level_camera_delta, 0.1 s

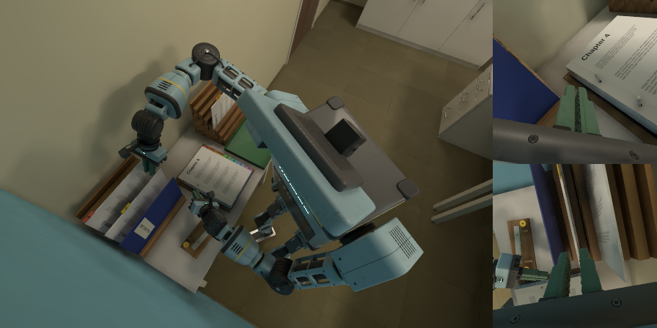R -303 798 401, -19 94 -28, -87 -3 48, 14. L -164 1006 397, -49 44 75, 80 58 18, 4. Base. Camera 1126, 5 87 48, 100 -6 0

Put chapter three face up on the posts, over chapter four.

R492517488500500501499 L500500500500500500503 B500500500
